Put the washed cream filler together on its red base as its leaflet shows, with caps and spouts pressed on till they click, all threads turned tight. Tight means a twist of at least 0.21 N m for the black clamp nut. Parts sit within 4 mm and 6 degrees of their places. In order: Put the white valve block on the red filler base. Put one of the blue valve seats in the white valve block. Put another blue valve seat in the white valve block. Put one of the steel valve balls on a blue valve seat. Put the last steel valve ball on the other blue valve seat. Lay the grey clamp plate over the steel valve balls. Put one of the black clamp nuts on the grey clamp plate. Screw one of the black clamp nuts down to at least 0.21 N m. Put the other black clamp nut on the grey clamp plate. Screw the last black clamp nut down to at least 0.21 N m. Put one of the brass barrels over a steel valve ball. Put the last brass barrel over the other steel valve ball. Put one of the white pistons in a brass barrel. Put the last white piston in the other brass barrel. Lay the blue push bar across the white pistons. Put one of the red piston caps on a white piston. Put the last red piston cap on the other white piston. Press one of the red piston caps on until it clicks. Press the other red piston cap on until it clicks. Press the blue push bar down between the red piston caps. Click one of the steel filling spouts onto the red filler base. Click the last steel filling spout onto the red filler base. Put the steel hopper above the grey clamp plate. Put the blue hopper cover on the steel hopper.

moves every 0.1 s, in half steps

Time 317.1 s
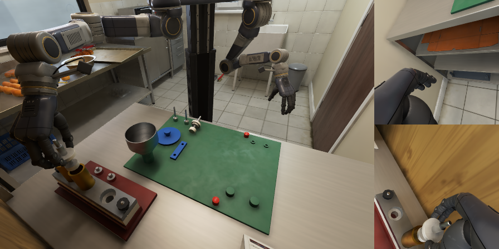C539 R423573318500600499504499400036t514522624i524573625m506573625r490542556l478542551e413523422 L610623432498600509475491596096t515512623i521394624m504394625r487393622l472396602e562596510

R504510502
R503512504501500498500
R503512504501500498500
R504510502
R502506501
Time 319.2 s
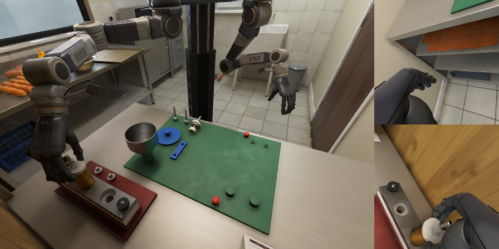C539 R424586318502600499504499400044t515518624i524577626m506576625r490543556l478542551e413530422 L610623432498600509475491596096t515512623i521394624m504394625r487393622l472396602e562596510

Rr500498506l500499503
Rr500499504l501498506
Rl501499503
Rr500500502
Rl500500502
Rr500500502
Rr500500502
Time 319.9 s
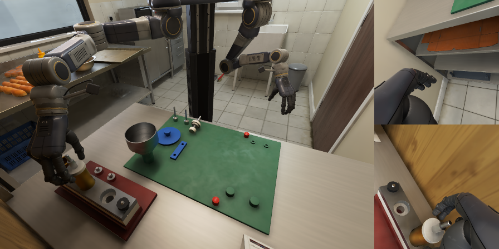C539 R424586318502600499504499400057t515511624i524583626m507583625r490541563l478539558e413530422 L610623432498600509475491596096t515512623i521394624m504394625r487393622l472396602e562596510

Rr500500502l500500502
R503496504r500500502
R503484504l501500501
R501468503r500499501
R501446503r500499501
R503430504e502462501
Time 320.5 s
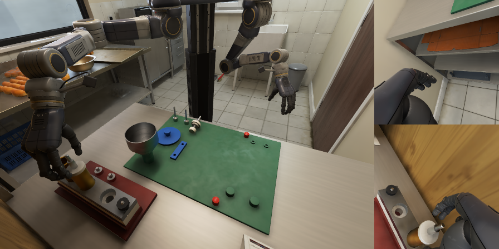C539 R424580318502600499504499400057t515511624i524583626m507583625r490540566l479539559e413527422 L610623432498600509475491596096t515512623i521394624m504394625r487393622l472396602e562596510

R508434506500498500500
R515450515500494500500
R530474532500482500500
R548494551500472500500
R562506563500466500500e483508541
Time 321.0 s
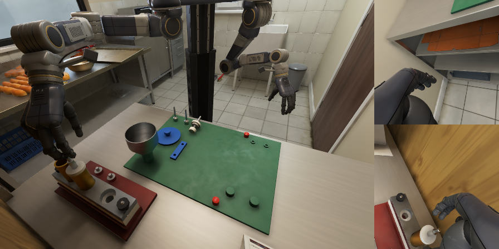C539 R430570324502600499516499401057t515511624i524583626m506583625r490540566l479539559e411523427 L610623432498600509475491596096t515512623i521394624m504394625r487393622l472396602e562596510

R567512566500462500500
R567514566500462500500
R567514566500462500500
R567514566500462500500e491514529
R567512566500462500500
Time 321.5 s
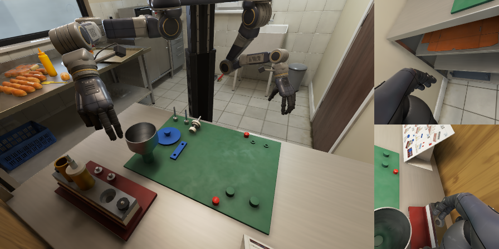C539 R448574342502600499550499413057t515511624i524583626m506583625r490540566l479539559e407527437 L610623432498600509475491596096t515512623i521394624m504394625r487393622l472396602e563597510

R567512566500462500500
R567512566500462500500
R567512566502462501500e497518514
R567514566502462501500e498512508 Le503494504
R566514567500462500500e500510504
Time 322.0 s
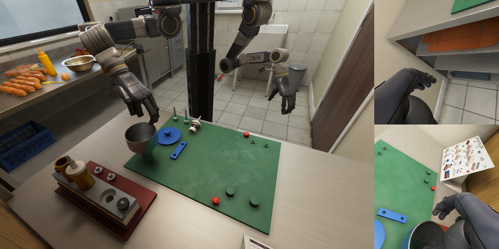C539 R466577359501600500577499437057t515511624i524583626m506583625r490540566l479539559e406532441 L610623432498600509475491596096t515512623i521394624m504394625r487393622l472396602e563595510

R566514567500464500500
R567510566500464500500
R567512566500462500500
R567514566500462500500e507510483
R567514566502462501500e505504478
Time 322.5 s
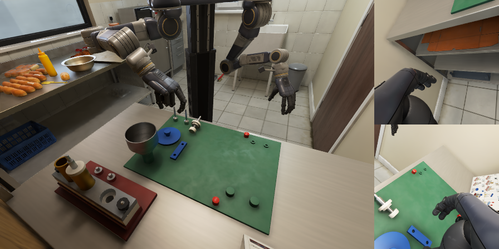C539 R482581375501600499593499464057t515511624i524583626m506583625r490540566l479539559e407536440 L610623432498600509475491596096t515512623i521394624m504394625r487393622l472396602e563596510

R567518566502462501500e505510473
R567522566500462500500e511518467
R561530560500466500500e514518465
R551540553500472500500e514522469
R532538533500482500500e511520479
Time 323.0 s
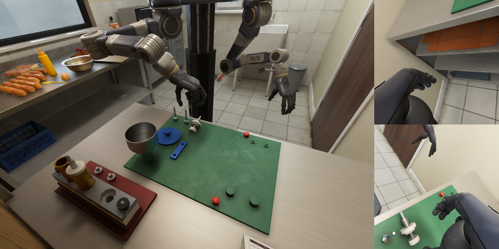C539 R500588392500600500600500498057t515511624i524583626m506583625r490540566l479539559e410540431 L610623432498600509475491596096t515512623i521394624m504394625r487393622l472396602e563596510

R513530514e506518494
R502516505500498500500e503508499
R501504503
hold
hold
hold
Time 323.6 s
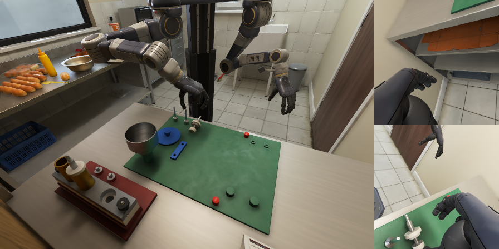C539 R503593394500600500600500504057t515511624i524583626m506583625r490540566l479539559e411542430 L610623432498600509475491596096t515512623i521394624m504394625r487393622l472396602e563596510

hold
hold
R499500502
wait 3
Rt501499500i500501500
Rt500494501i498507501m499490497
Rt500486501i495515500m498470481
Rt500481499i494519498m499464462
Rt500484498i493514497m501474459
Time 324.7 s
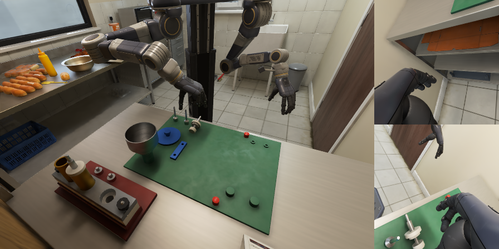C539 R502594394500600500600500504063t515497625i519598626m505553605r490540566l479539559e411542430 L610623432498600509475491596096t515512623i521394624m504394625r487393622l472396602e563596510

Ri496508498
hold
Rm500499494
Rm500500495
R501492503t500507501i499492502
